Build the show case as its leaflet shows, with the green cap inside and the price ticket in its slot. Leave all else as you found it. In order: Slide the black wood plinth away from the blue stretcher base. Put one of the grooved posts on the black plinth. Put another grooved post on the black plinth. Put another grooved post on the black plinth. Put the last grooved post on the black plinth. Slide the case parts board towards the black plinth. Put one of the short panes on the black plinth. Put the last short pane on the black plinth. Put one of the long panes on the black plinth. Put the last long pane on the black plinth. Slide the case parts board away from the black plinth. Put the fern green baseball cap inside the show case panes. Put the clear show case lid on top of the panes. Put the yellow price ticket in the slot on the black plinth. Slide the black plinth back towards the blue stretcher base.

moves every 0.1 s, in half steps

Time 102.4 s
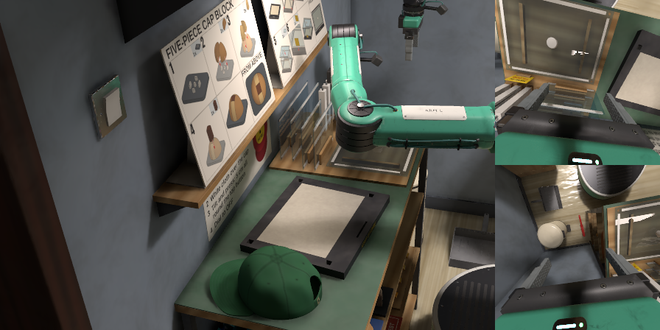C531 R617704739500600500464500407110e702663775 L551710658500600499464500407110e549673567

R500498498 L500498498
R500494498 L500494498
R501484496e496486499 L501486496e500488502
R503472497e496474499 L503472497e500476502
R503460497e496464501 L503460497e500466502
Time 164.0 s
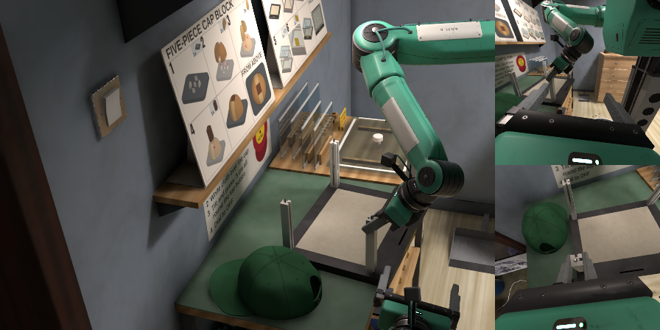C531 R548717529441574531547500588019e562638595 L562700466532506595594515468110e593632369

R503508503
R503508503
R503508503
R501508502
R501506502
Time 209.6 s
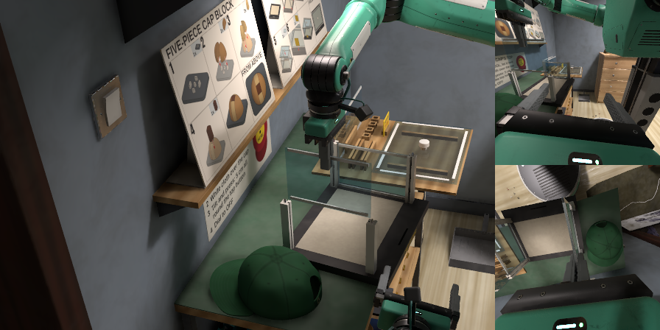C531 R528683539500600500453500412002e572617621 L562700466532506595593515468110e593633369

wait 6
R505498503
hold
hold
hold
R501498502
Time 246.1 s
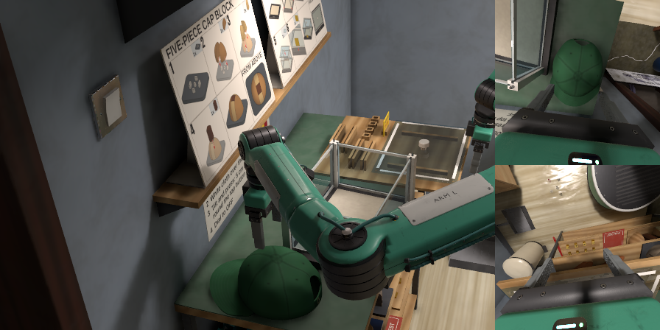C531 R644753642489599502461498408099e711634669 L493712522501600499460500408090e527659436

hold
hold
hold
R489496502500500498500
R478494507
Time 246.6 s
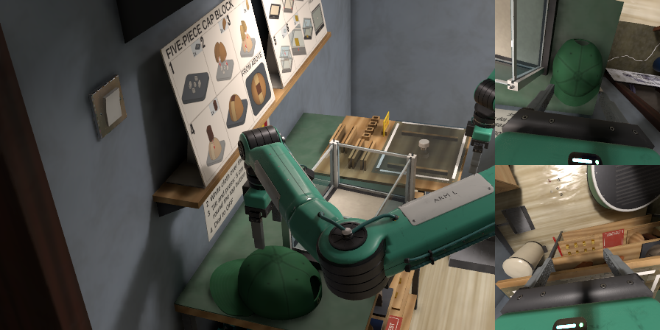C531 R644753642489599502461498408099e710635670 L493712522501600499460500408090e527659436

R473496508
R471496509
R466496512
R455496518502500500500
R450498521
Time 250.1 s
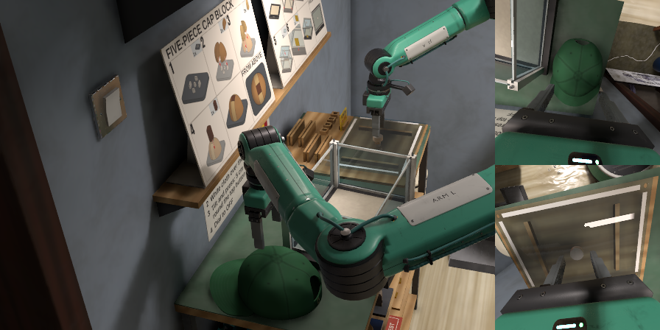C531 R578737671500600499461500408050e664644683 L493712522501600499460500408090e527659436

R498510501
R500504498500500500500
hold
hold
hold
hold
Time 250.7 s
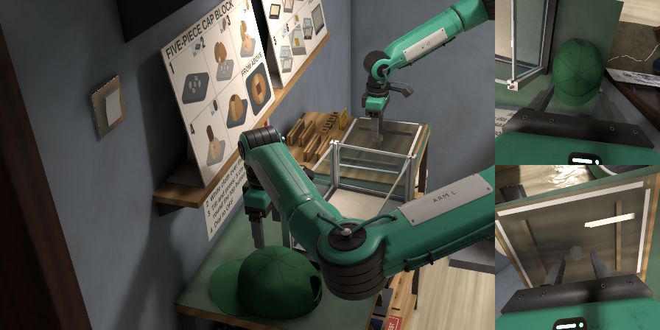C531 R578738671500600499461499408050e662645683 L493712522501600499460500408090e527659436

L500514498500498500500
L500532498
L499550498500498502500
L499558498501496502500
L499562498
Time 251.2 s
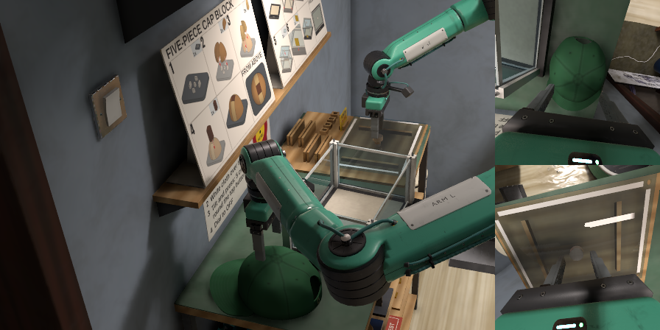C531 R578738671500600499461499408050e663645683 L493722522500600499462499407090e528664436

L500560498502498500500
L500550498
L500538498
L500530498
L502526499
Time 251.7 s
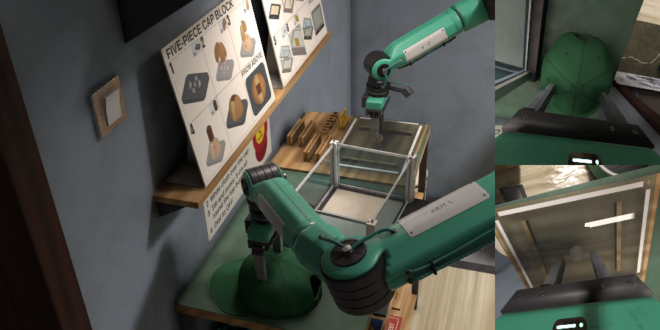C531 R578738671500600499461499408050e663645683 L493735522500600500463500407090e530669437

L503520497
L500512498
hold
hold
L502498499500498500490
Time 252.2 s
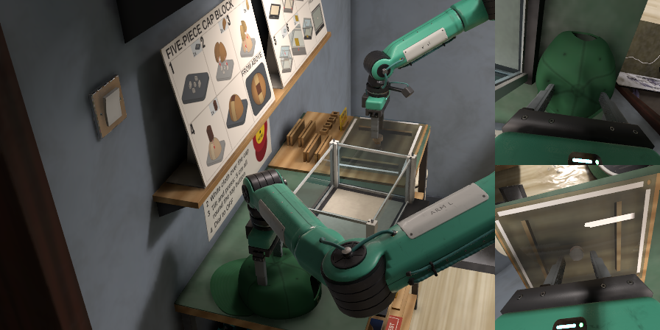C531 R578738671500600499461499408050e663645683 L493738522500600500463500407090e530670438

L502498499500498500490
L500500498500500500490
L500500498500500500490
L500498498500500500490
L500498498500500500490
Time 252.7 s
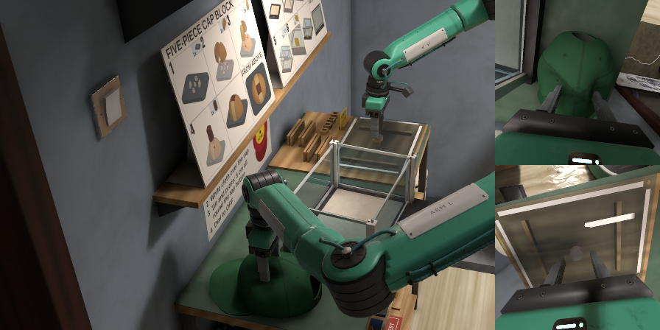C531 R578738671500600499461499408050e663645683 L493738522500600500464500407061e530670438

L500498498500500500490
L502498499500500500490
L502498499502500500490
L501498496502500500490
L501498496500500500490
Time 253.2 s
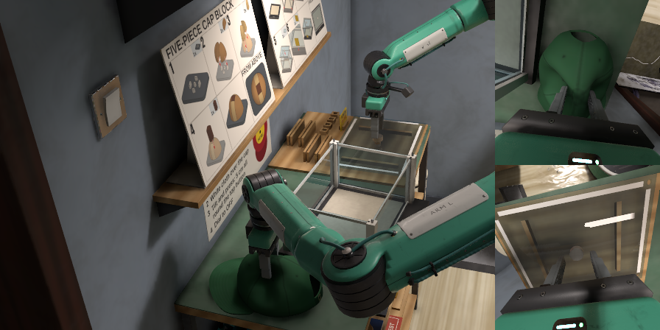C531 R578738671500600499461499408050e663645683 L493738522500600500464500407041e530670437

L502498499500500500490
L502500499500500500490
L500500498500500500490
L500498498500500500490
L500498498500500502490
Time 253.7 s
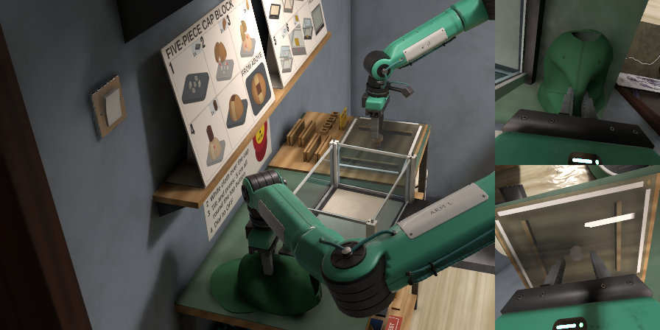C531 R578738671500600499461499408050e663645683 L493738522500600500464500407015e530670438

L502498499500500502493
L502498499500500500493
hold
hold
hold
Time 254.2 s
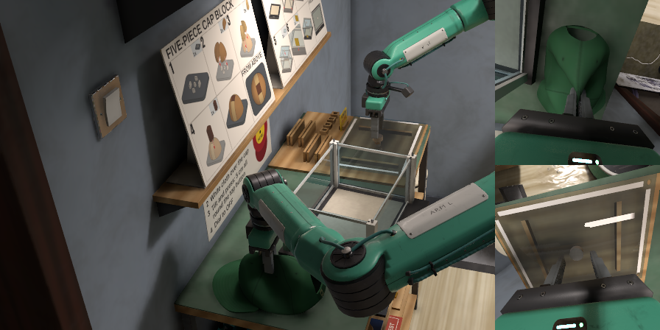C531 R578738671500600499461499408050e663645683 L493738522500600500464500407006e530670438

hold
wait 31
L501498496
L501496496
hold
hold
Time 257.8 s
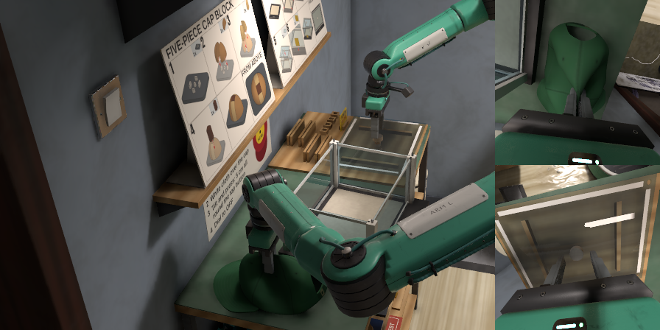C531 R578738671500600499461499408050e663645683 L493738522500600500464500407006e530670438

hold
L501482496
L501464496
L500450498
L503444497
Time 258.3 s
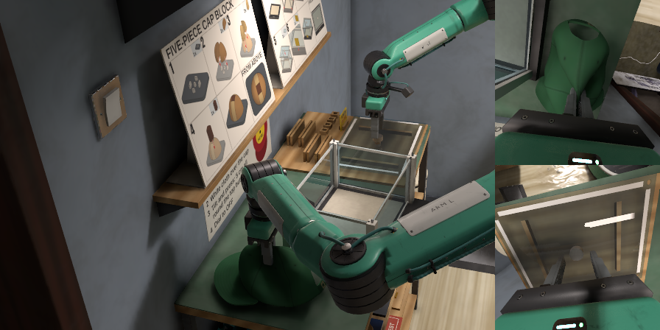C531 R578738671500600499461499408050e663645683 L493730522500600500464500407006e529668437

L501428488500494500500
L500412482500484500500
L502394476500474500500
L506386475500466498500
L511392482500462498500
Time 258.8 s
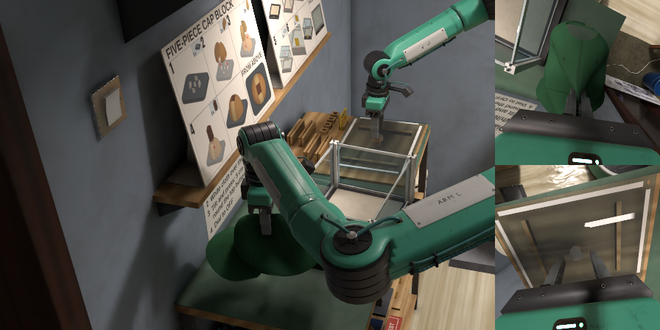C531 R578738671500600499461499408050e663645683 L493707518500600500481500402006e528657432

L518406494500462500500
L528426511500464500500
L538440528500466500500
L552452548500460500500
L565458563500454500500e482466549
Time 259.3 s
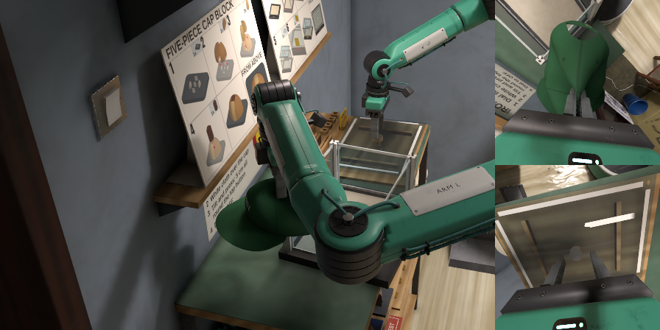C531 R578738671500600499461500408050e663645683 L503687525500600500521500402006e526651435

L571464573500448498500e481462561
L575468580500446498500e482450566
Re494500501 L578476585500446500500e486458581
L578480585500446500500e487476585
L579486589500448498500e492492591
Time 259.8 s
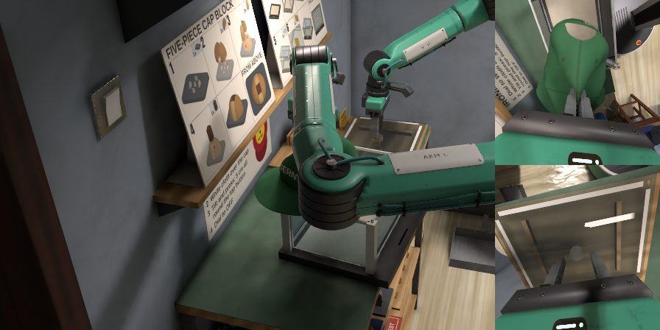C531 R578739671500600499461499408050e663645683 L523681548500600499565499424006e522640454

L579496589500450498500
L581500592502454500500
L579512589502460500500
L571516581500472500500
L560520568500484500500
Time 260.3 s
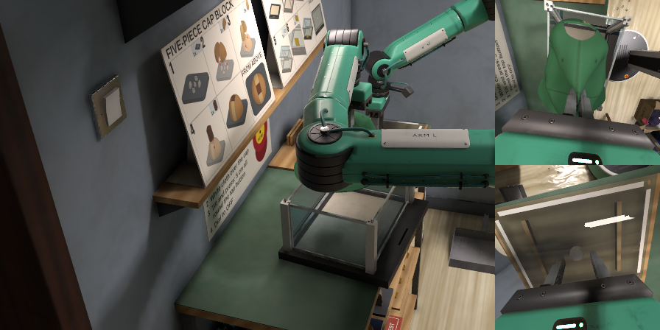C531 R578738671500600499461499408050e663645683 L543683572501600499587499451006e522640481

L542522545
L526520527502498500500
L514512512
L507506506
L504502501
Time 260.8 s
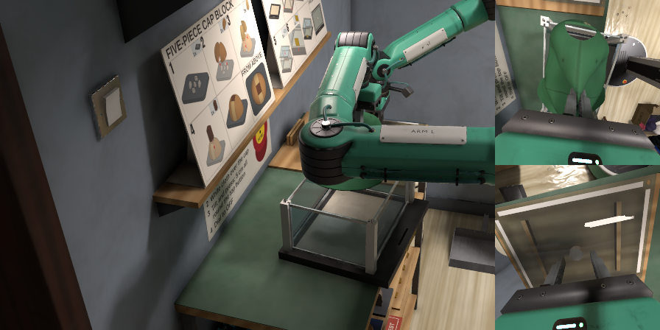C531 R578738671500600499461500408050e663645683 L548687579500600499588499452006e524642489

hold
hold
hold
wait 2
L500516498
L500534498
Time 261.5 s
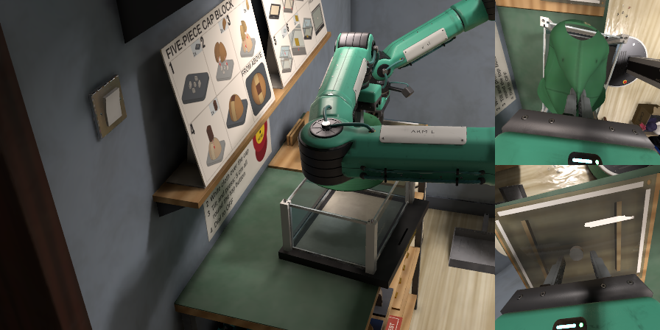C531 R578738671500600499461499408050e663645683 L548689579500600499588499452006e524643490

L501550496
L499556496
L496556491
L495554486
L497556489
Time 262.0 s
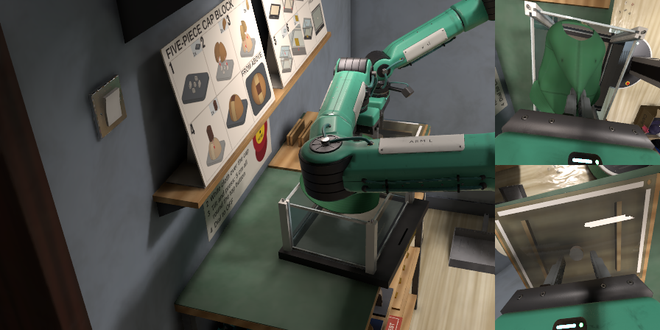C531 R578738671500600499461499408050e663645683 L547704577500600499588499452006e525651488

L499560496
L502558500
L504560501
L503560503
L504558501500500500495
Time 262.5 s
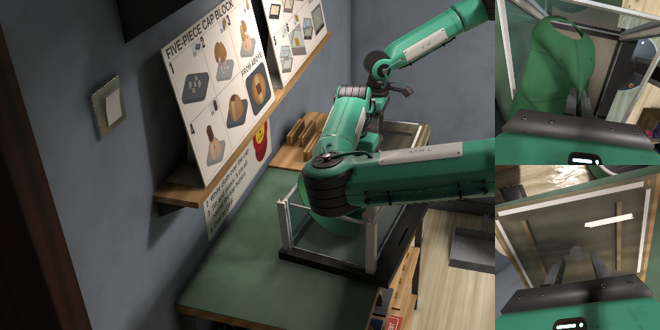C531 R578738671500600499461499408050e663645683 L547720578500600499588499452006e526660488

L502548500
L502540500
L502524500
L502514499500500500540
L500506498502500500540
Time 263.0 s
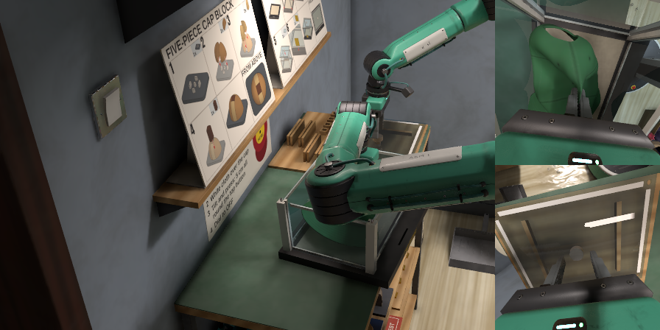C531 R578738671500600499461499408050e663645683 L547730578500600498588499452011e527665489

L500500498502500500540
L501496496500500500540
hold
hold
hold
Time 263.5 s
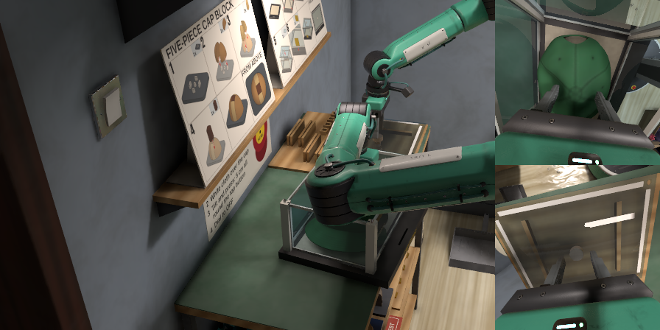C531 R578738671500600499461499408050e663645683 L547730578500600499588499452073e527665488

hold
L502482499
L502462499
L502444499
L501436496
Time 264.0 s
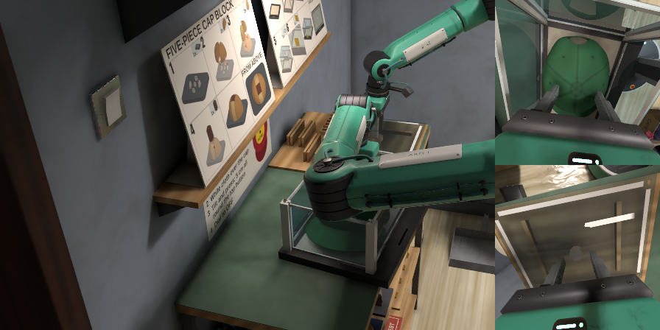C531 R578738671500600499461499408050e663645683 L547723578500600499588499452073e527661488

L501432496
L501436494
L504446483502500499500
L506460466505500497500
L508468440514500495500
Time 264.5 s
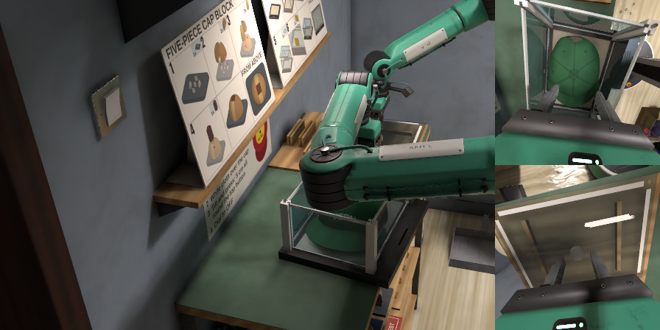C531 R578738671500600499461499408050e663645683 L548708575501600501588499452072e524654484

L512472416522500493500
L514474400532500487500
L516474393539500485508
L517476389545498482500
L517478389550498481508
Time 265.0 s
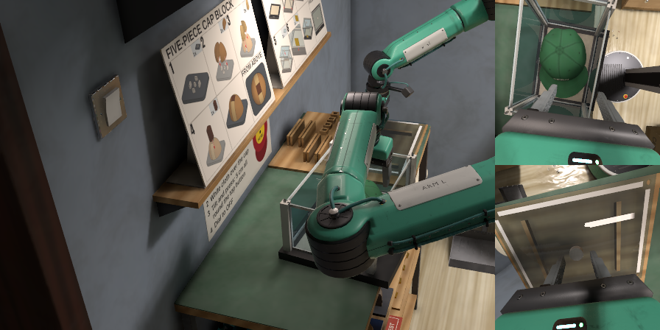C531 R578738671500600499461499408050e663645683 L551701550512594532588505454080e526660442

L517480389552500480500
L517480389555500478508
L519484387557500479500
L519486389557500479507
L514490399550500479500
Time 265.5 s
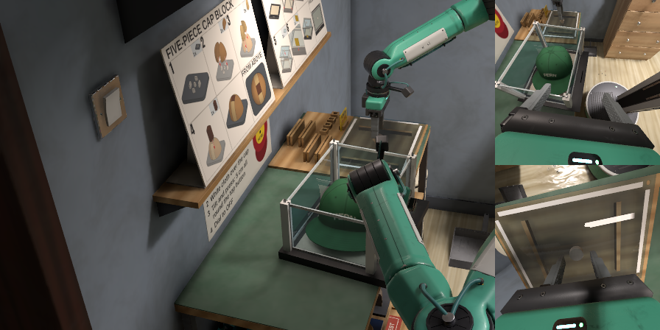C531 R578738670500600499461499408050e663645683 L557696520526564572590511458104e559661389

L510494408545498482500
L507496411543498484507
L508498407541500485500
L510500401538500487500
L510502393538498487500
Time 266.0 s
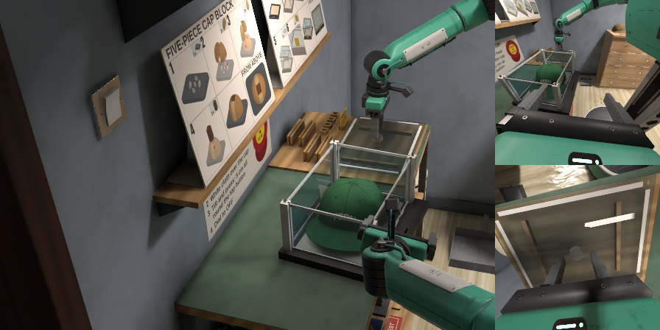C531 R578738671500600499461499408050e662645683 L559695495532528591592513463110e584643371

L511504387536498486500
L511508394527500490500
L510514410515502496500
L507518436507502498500e514490495
L506518458
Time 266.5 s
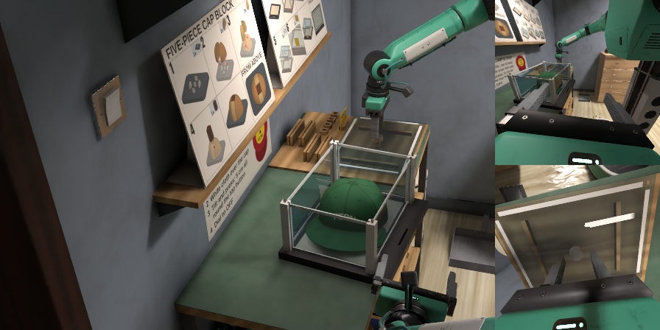C531 R578738671500600499461500408050e662645683 L562698470532507595594514468110e591631369

L506512477
L505508489
L503504495
hold
hold
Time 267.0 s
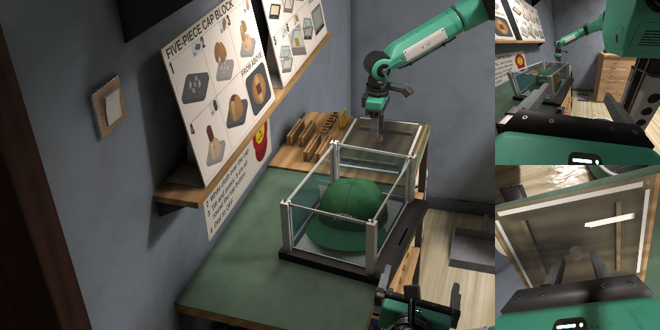C531 R578738670500600499461500408050e662645683 L562700467532506594593513467110e592631369

L502498500
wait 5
L502500500
hold
hold
hold
R504512501
R503526503
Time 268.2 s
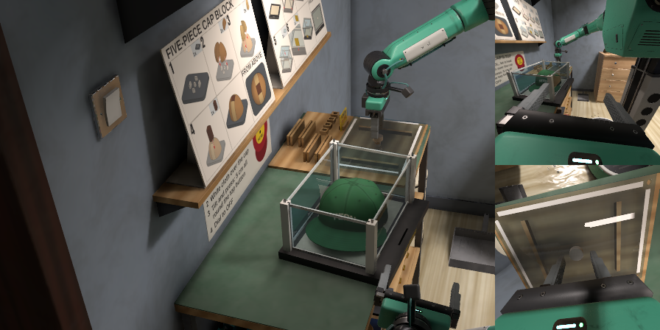C531 R578739671500600499461500408050e662645683 L562700467533506594593513467110e592631369

R501532502
R502530500 L502498500
R502520499
R502510499
R502504499
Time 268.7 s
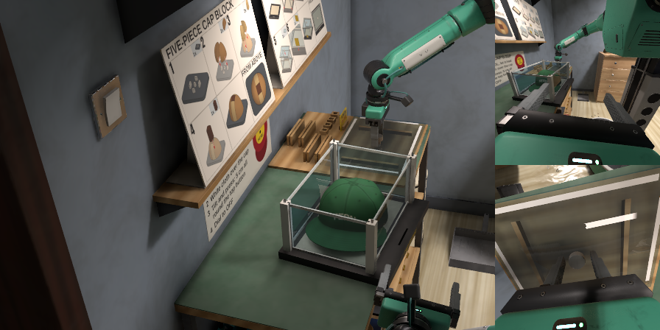C531 R578746671500600499461500408050e660647683 L562700467533506594593513467110e592631369

hold
hold
R502498500500500500460
R502498500500500500460
R502498500500500500460
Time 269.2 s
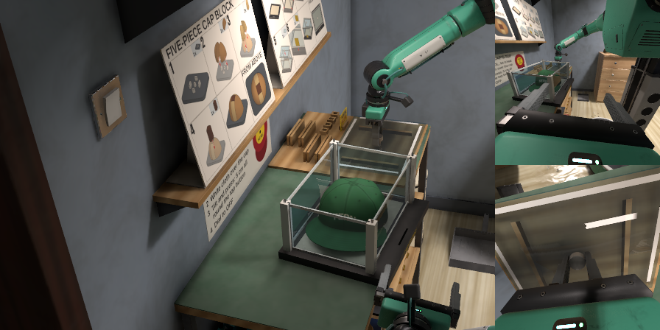C531 R578746671500600499461500408029e660647683 L562700467533506594593513467110e592631369

R502498499500500500490
R502498499500500500490
R502498499500500500490
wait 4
R502480499
R501460494
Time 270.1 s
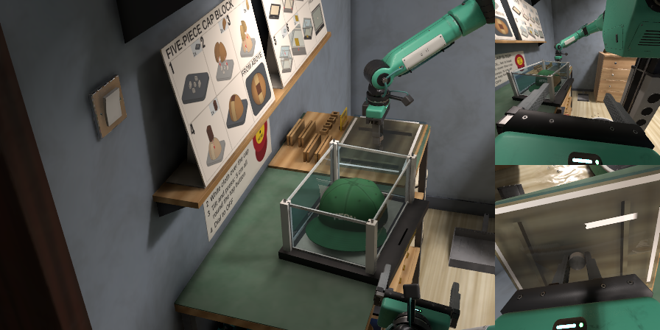C531 R578744671501600499461500408029e660647683 L562700467533506594593513467110e592631369

R502432484
R505412470
R505394456500502500500
R503388445
R501390438500502500500e506476501
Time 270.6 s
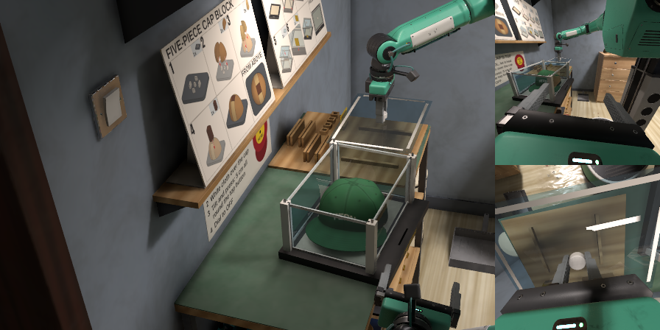C531 R579719660500600500460500408029e667642683 L562700467533506594593513467110e592631369

R500398432500502500500e493478502
R495406427500502500500e480482499
R489420419498504500500e467484502
R482434407e444482501
R472450394500502500500e418478497
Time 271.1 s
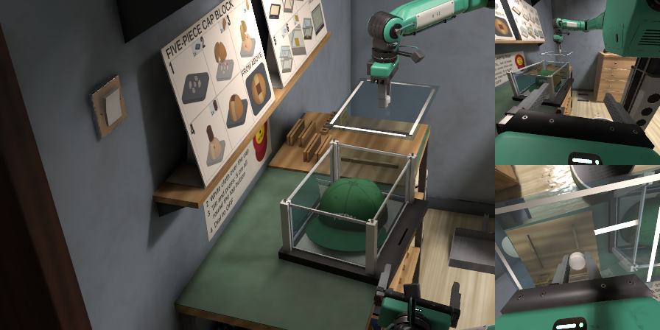C531 R576698639501600500457500410029e660637683 L562700467533506594593513467110e591631369

R464468384500502500500e399480492
R459478381500502500500e386484485
R456484378500502502500e375486474
R453488379500502502500e373488465
R451494381498502501500e370492452
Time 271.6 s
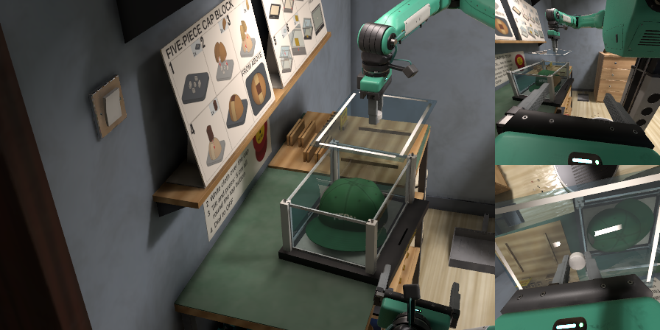C531 R564695607500600500454501411029e630632677 L562700467533506594593513467110e592631369

R446502384498502500500e372496444
R441512389500502500500e374500434
R439524395500502502500e387510431
R444530408e405516434
R454532427
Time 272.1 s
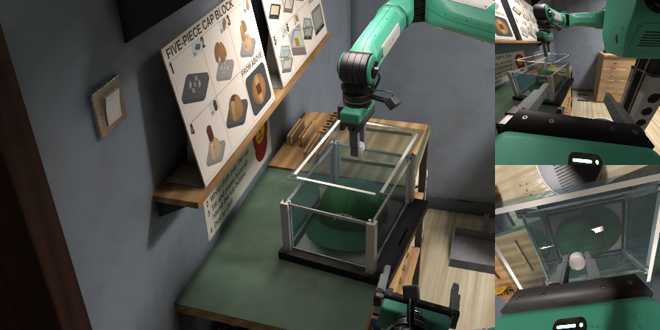C531 R549700579501600500453501412029e598633660 L562700467533506594593513467110e592631369

R469530451
R480528471
R489516485
R496508493
hold
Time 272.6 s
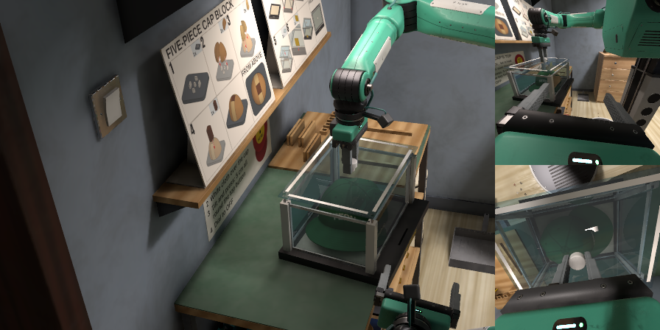C531 R545706572500600500453500412029e590637653 L562700467533506594593513467110e592631369

R502498500
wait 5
R503496503
R505496505
hold
hold
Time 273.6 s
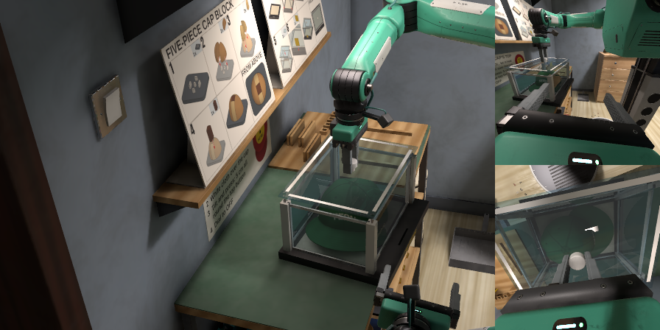C531 R545706573500600500453500412029e591637654 L562700467533506594593513467110e592631369

hold
R502500500
R504504501
R503506503
R503506503498502500500
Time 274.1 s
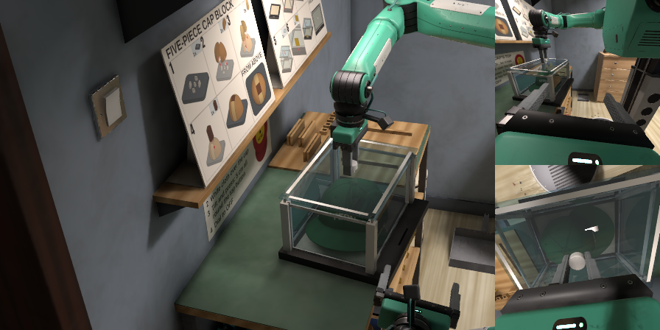C531 R545708573500600500453500412029e591638654 L562700467533506594593513467110e592631369

R503506503
R504506501500500500500
R502508500
R502508500
R503506503
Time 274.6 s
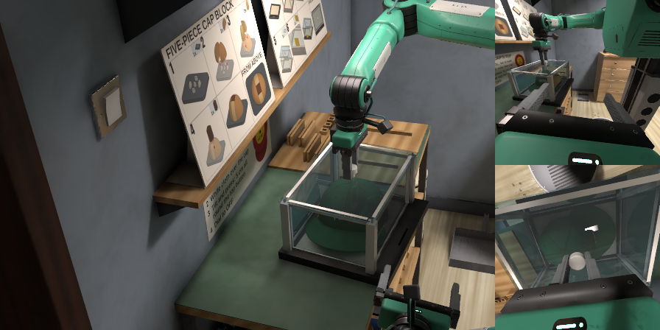C531 R545711573501600499452500412029e591640653 L562700467533506594593513467110e592631369

R503506503
hold
R502496500
hold
hold
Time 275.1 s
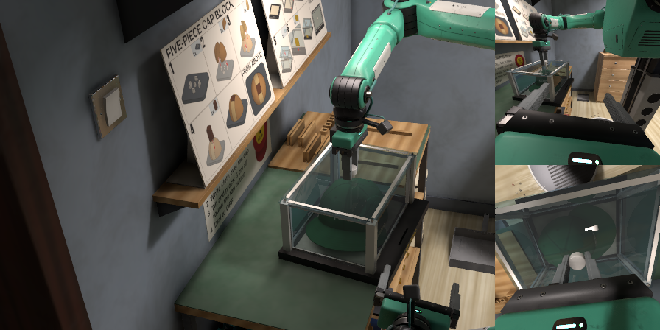C531 R545711573501600499453500412029e591640653 L562700467533506594593513467110e592631369

hold
hold
R504496501
R504498501500500500521
hold
hold
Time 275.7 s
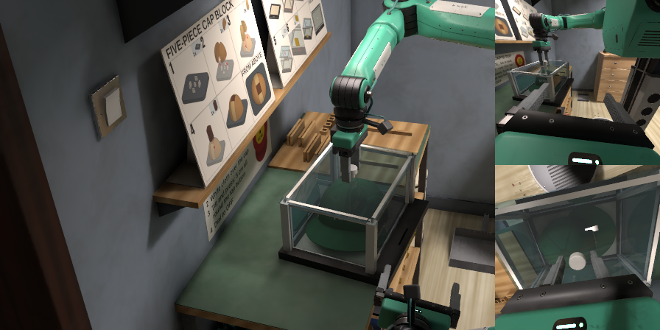C531 R545711573501600499452500412050e591640654 L562700467533506594593513467110e592631369

hold
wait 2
R504482501500500500503
R503464503
R504458509
R507464520
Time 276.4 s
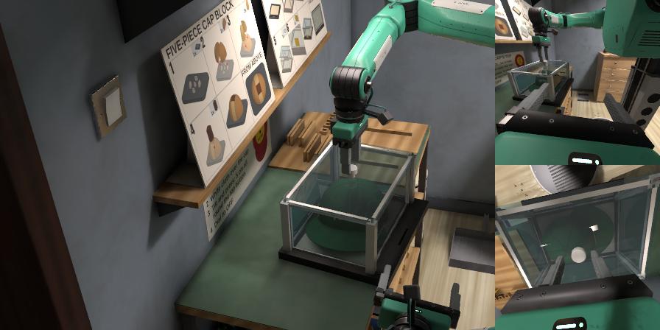C531 R545704574501600499452500412053e591637654 L562700467533506594593513467110e592631369

R511472546501500502500
R514480567501500504500
R518488587503498505500
R519494599504498507500
R522500610506498510500e587496556
